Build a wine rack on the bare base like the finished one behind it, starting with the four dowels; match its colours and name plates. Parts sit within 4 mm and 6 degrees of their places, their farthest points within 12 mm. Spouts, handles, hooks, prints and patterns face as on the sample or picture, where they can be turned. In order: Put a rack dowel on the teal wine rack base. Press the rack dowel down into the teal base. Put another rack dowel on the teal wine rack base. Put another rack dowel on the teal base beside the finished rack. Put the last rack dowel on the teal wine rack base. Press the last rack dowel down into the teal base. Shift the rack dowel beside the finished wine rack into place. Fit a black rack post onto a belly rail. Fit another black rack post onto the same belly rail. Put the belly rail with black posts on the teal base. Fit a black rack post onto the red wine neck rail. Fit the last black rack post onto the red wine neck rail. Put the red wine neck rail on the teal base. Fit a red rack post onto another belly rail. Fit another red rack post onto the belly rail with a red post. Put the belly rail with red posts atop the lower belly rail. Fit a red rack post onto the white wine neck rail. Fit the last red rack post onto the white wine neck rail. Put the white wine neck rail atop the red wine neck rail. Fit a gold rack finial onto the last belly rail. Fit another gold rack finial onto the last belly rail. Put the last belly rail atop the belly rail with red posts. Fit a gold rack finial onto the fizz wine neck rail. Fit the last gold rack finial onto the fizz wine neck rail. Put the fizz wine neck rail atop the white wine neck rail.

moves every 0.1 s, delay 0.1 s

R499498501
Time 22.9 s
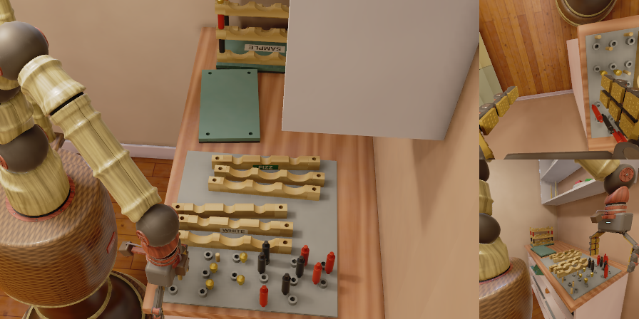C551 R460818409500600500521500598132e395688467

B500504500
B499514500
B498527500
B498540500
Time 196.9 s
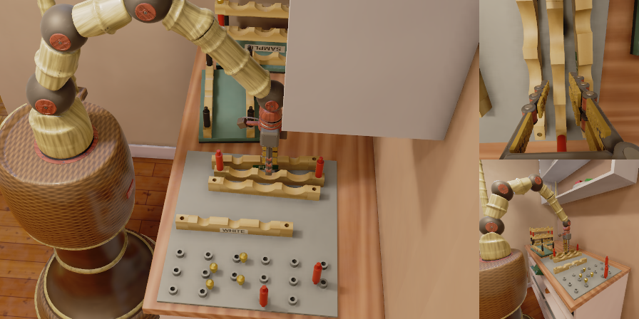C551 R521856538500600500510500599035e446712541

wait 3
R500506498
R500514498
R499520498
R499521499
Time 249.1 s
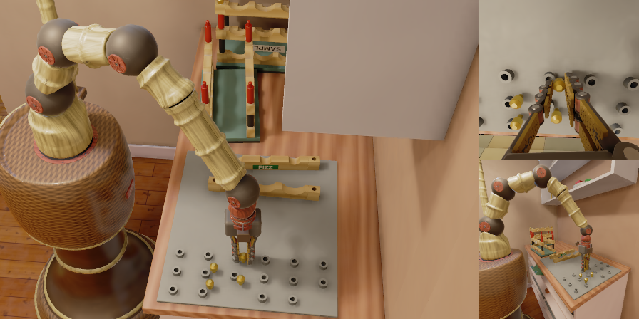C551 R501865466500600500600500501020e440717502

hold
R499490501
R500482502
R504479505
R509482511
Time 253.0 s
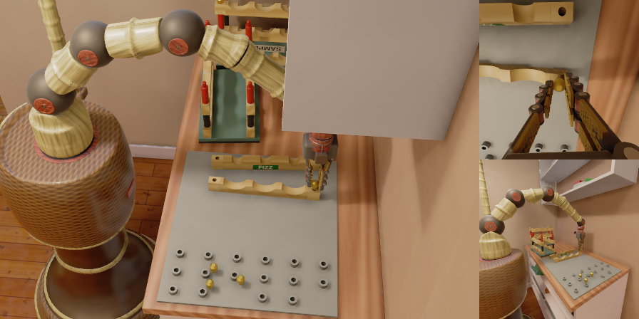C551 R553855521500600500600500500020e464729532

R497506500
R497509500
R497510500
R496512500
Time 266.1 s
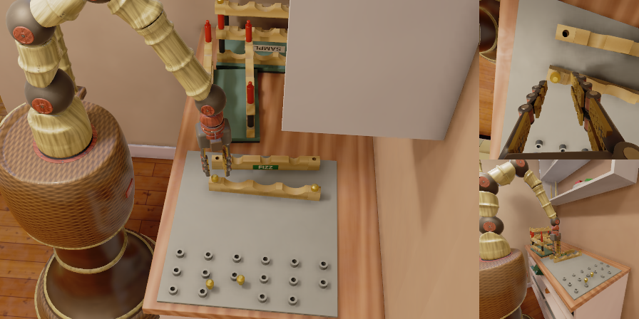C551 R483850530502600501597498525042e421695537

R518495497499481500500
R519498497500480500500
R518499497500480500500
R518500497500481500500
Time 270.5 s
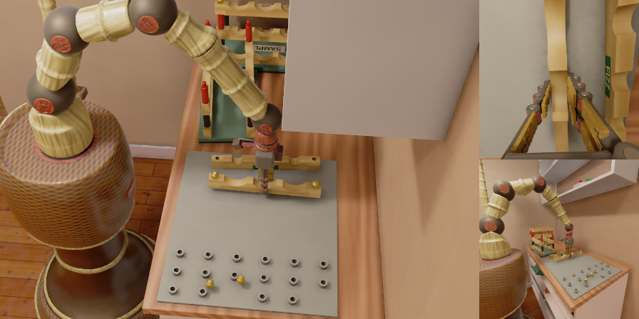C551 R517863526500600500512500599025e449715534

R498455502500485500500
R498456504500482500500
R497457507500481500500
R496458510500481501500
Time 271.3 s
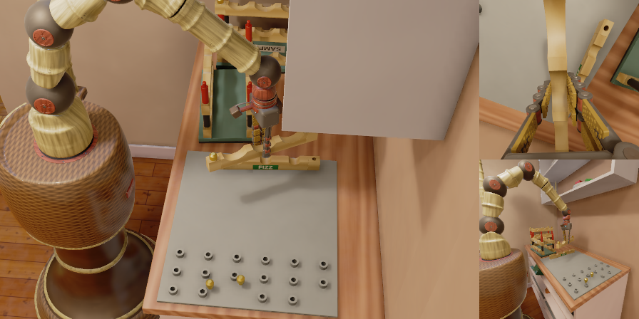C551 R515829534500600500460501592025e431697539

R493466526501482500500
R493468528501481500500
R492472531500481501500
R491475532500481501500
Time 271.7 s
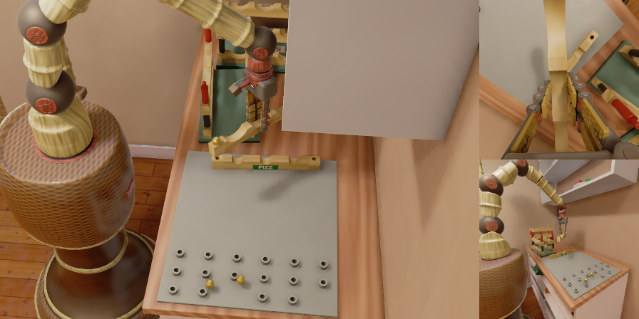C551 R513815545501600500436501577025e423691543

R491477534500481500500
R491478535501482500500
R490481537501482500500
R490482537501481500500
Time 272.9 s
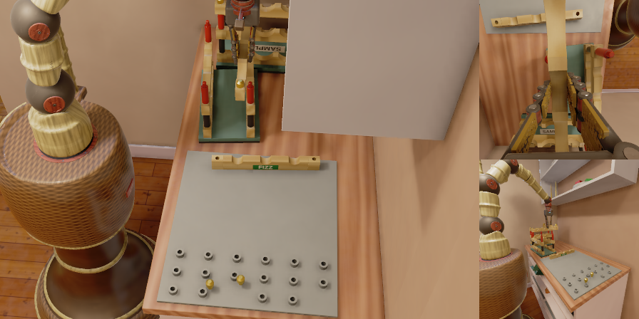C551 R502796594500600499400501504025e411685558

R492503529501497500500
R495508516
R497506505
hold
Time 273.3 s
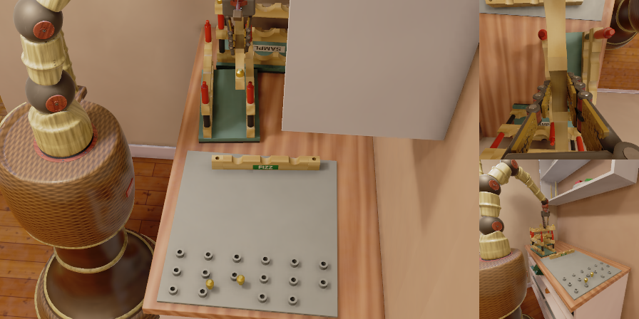C551 R500798605500600500400500500025e412686562

R499497498500500500500
hold
hold
R502500507
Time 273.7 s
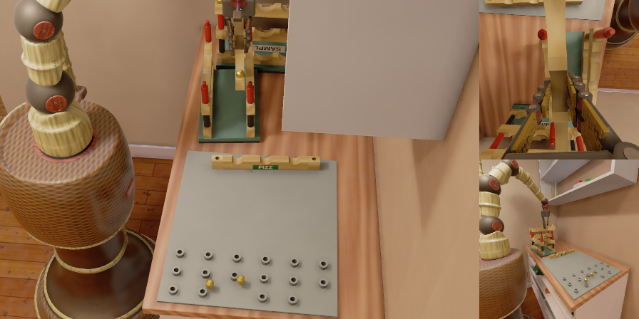C551 R500799605500600500400500500025e412686562

R506502514
R510505522
R512506526
R511507525
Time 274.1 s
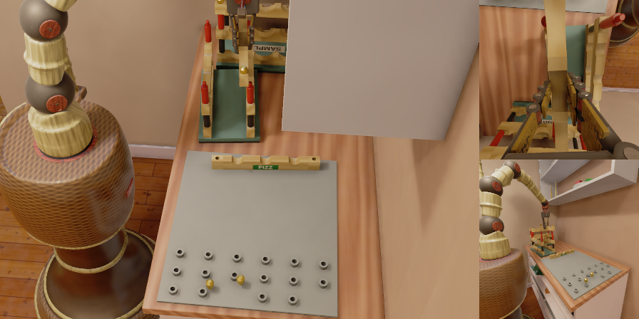C551 R503801612500600500400500500025e417689566

R508507521
R504507513
R501508505
R500507500
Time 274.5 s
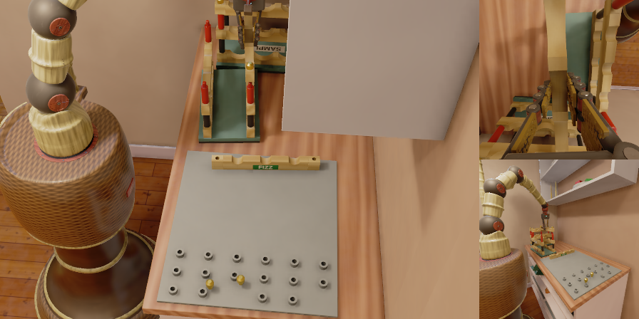C551 R507805620500600499400500500025e422693571

R499506499
R499504499
R498504499
R498504499
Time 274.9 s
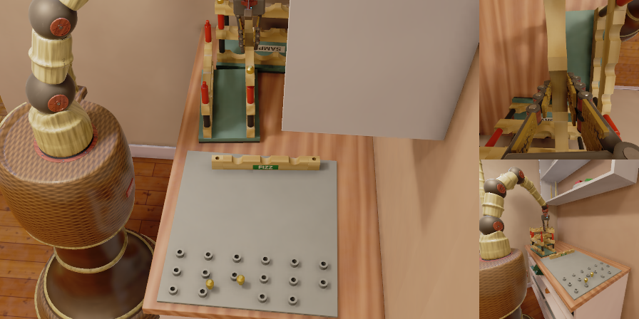C551 R507809620500600500400500500025e424694572

R498504498
R498503498
R498501499
hold
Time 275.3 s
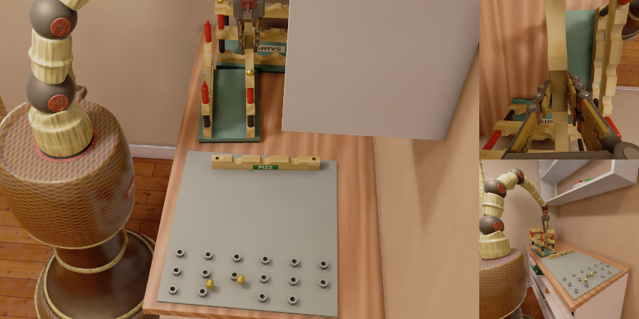C551 R507811620500600500400500500025e424695572

hold
R499500499
R499502500
R499505500
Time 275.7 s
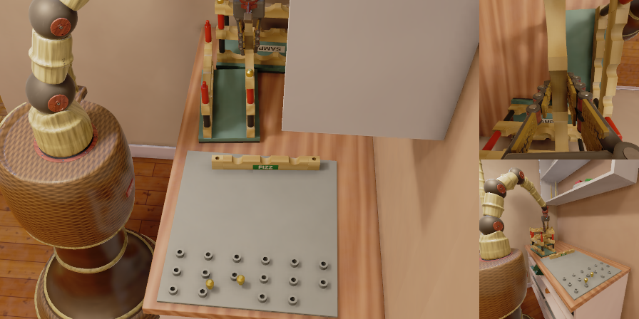C551 R507811620500600500400500500025e424695572

R498507499
R498505498
R498503498500500501500
R498503498
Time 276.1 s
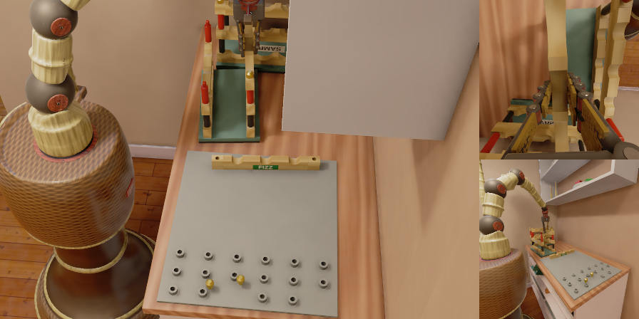C551 R507813620500600500400500500025e425696573

hold
hold
R498503499
R499502500
hold
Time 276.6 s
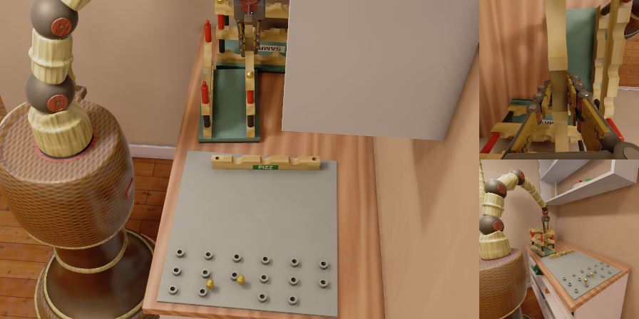C551 R507813620500600500400500500025e425696573

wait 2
R498500499
R499498500500500499510
R499498500500500499509
hold
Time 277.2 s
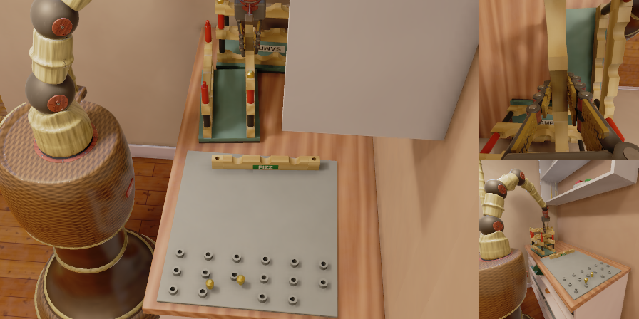C551 R508813621500600500400500500025e426696573

hold
hold
hold
hold
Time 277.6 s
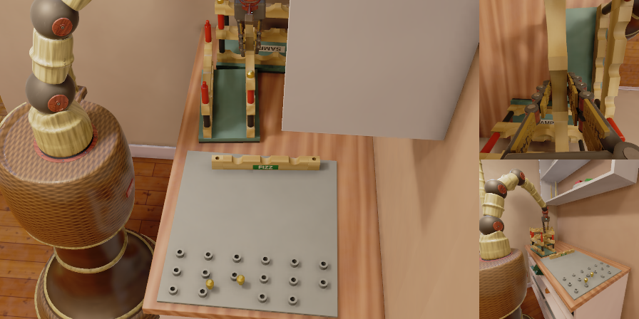C551 R508813621500600500400500500032e425696573

hold
R498496499500500500503
R498489499
R499481499
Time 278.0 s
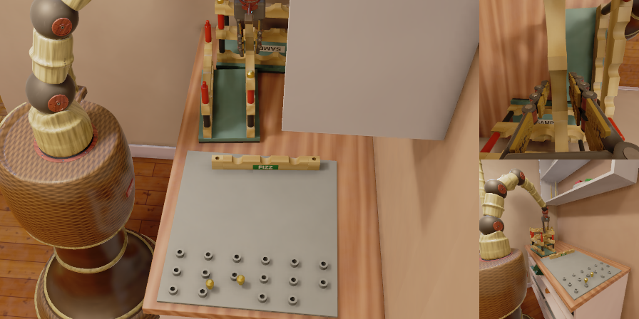C551 R507812621500600500400500500034e425696573

R499476499
R499474498
R498467496
R498460491
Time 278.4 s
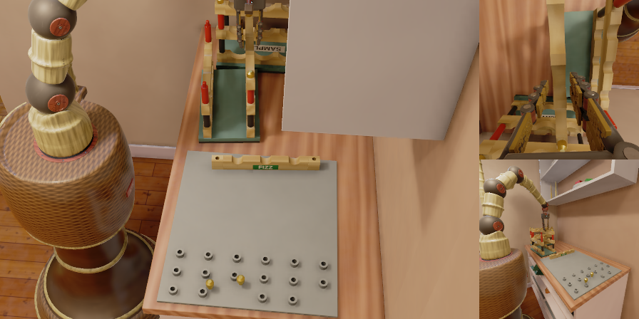C551 R508803620500600500400500500037e423693572

R498458480
R497462469
R496476457
R496491449
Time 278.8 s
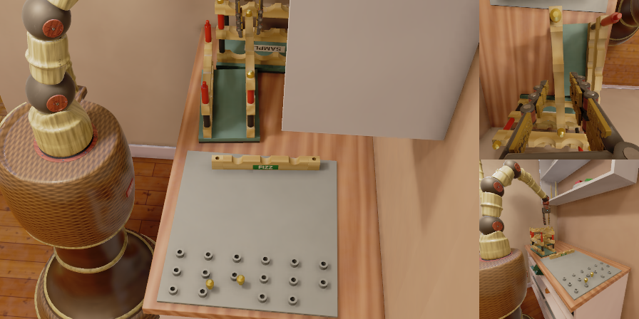C551 R507787611500600500400500500038e417688566

R497505447
R497512448
R497518449
R496521450
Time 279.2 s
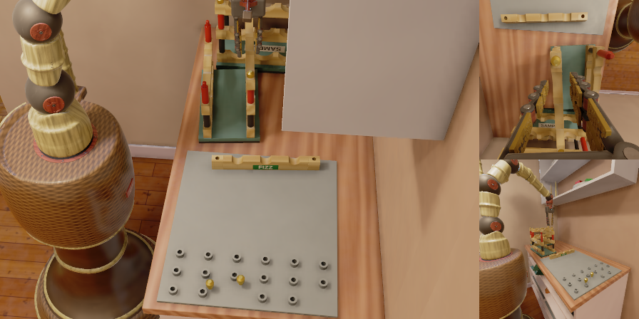C551 R506790589500600501400500500038e412685557

R496522450
R496523450
R497522450
R496523450
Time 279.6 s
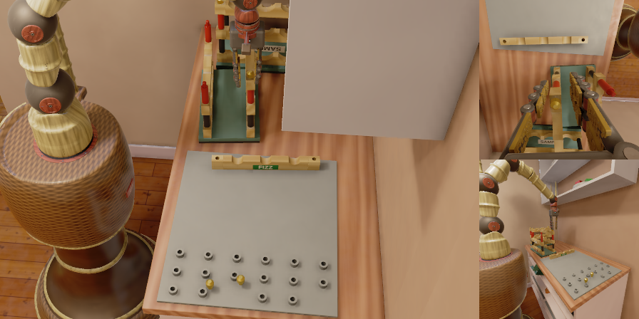C551 R505800568500600501400500500037e411685551

R496522450
R497522450
R497522450
R497522450
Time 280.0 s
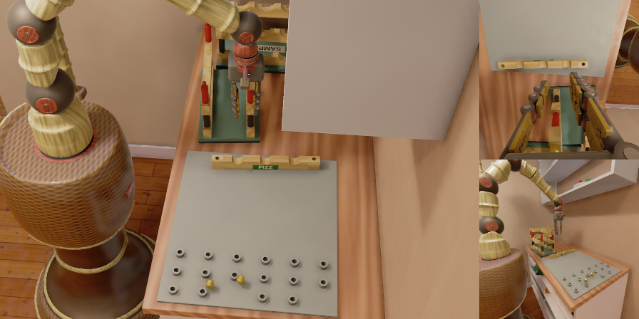C551 R504810547500600501400500500037e413686545

R496523451
R496523451
R496523450
R497522450
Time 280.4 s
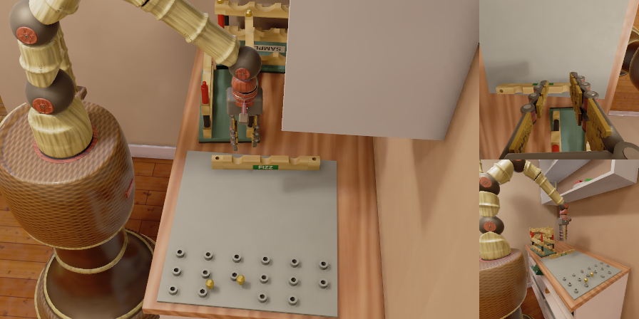C551 R503820526500600501400500500038e417689538

R497522450
R497522450
R497523450
R497523450
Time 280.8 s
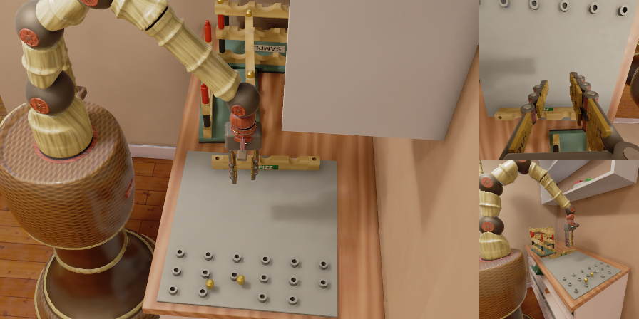C551 R501830505500600501400500500038e423693529

R497523451
R498522451
R498522450
R497522450
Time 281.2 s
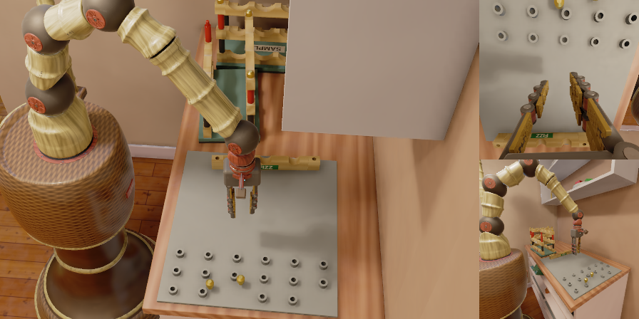C551 R500841484500600501400500500037e429700518

R497523451
R498522451
R498521453
R498519458
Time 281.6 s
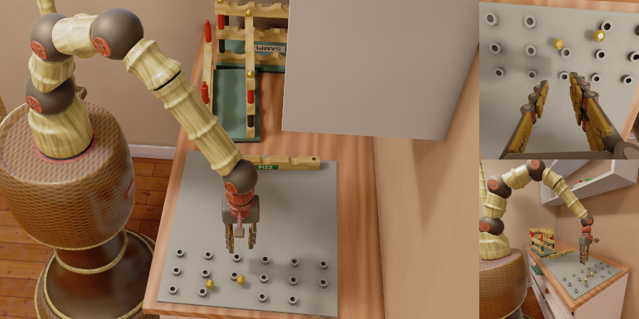C551 R499851463500600502400500500037e434708505

R498514469
R499508480
R500503491
R500500498
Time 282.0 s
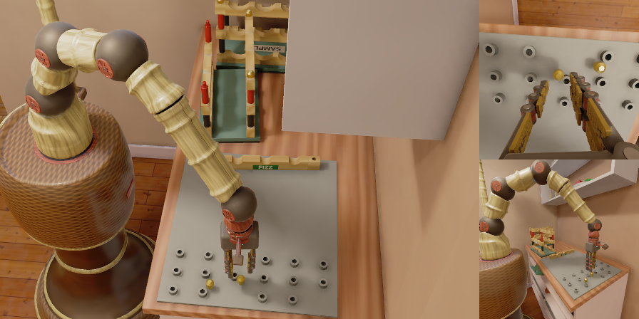C551 R499857451500600501400500500037e436715496

hold
hold
hold
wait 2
R500498503
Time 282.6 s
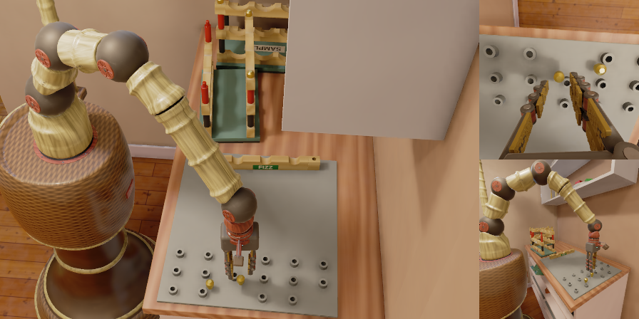C551 R499857450500600501400500500038e436716496

hold
hold
hold
R499506498
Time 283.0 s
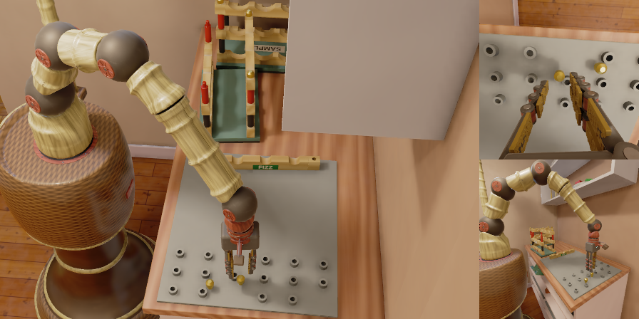C551 R499857451500600501400500500038e436716496

R499514496
R499519497
R499516499
R499509501
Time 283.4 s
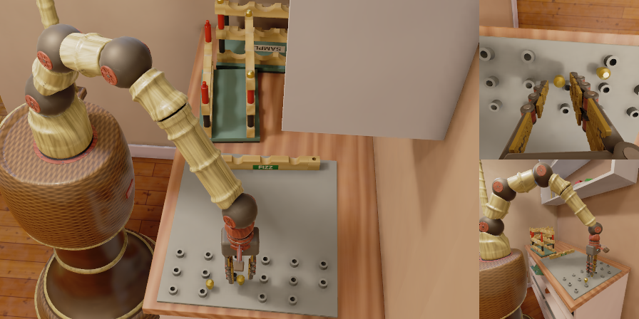C551 R499863449500600501400500500038e438719494

hold
hold
R499497501499499500463
hold
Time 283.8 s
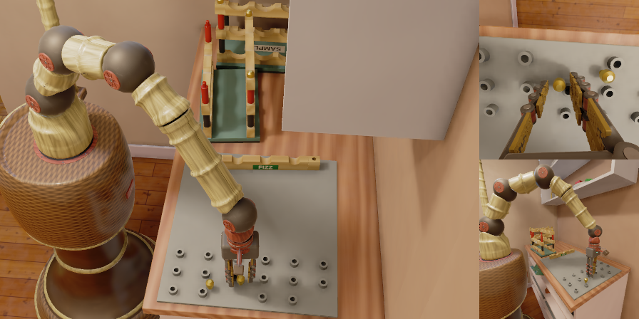C551 R499865449500600501400500500037e439721493

R500498501500500500500
hold
hold
hold
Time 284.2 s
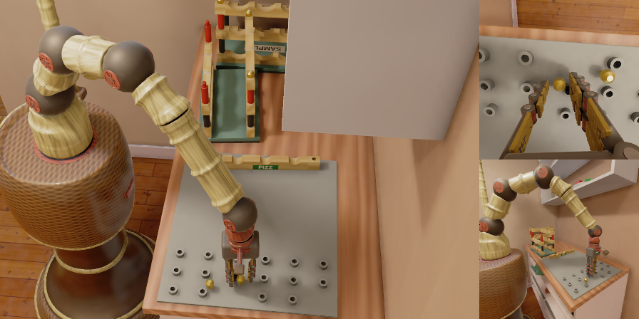C551 R499865449500600500400500499034e439721493

R499498501
hold
hold
hold
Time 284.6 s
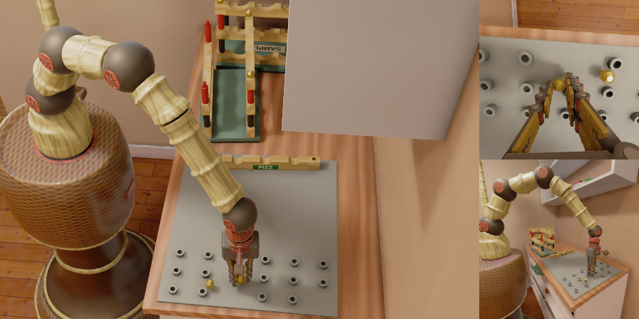C551 R499865449500600500400500499020e439721493

hold
hold
R499490501
R499482501
R501476505
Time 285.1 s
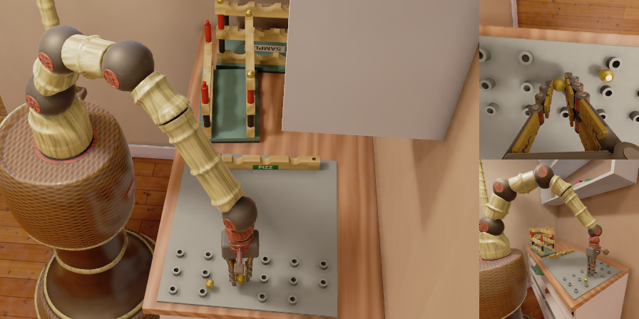C551 R499863449500600500400500499020e439720494

R504477511
R512478524
R519481536
R524485545
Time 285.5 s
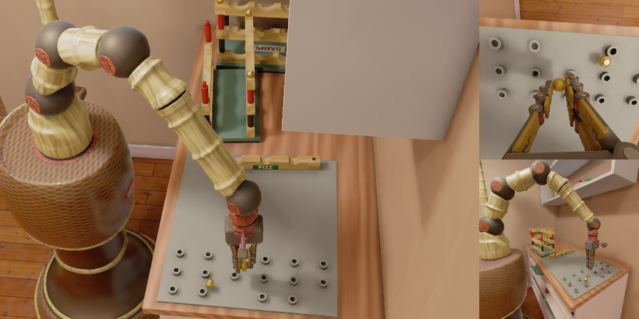C551 R502854456500600500400500499020e437715498

R525490548
R525492548
R524493547
R525495548
